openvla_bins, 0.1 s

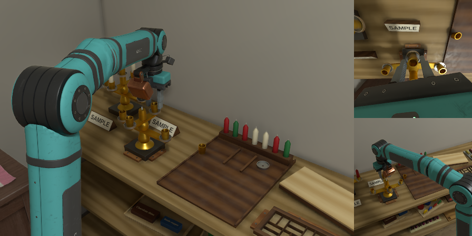R -78 -49 1307, 1 86 51, 88 23 -41, 35. Camera 782, -2 -86 -51

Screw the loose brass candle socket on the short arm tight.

128 128 128 128 145 138 82
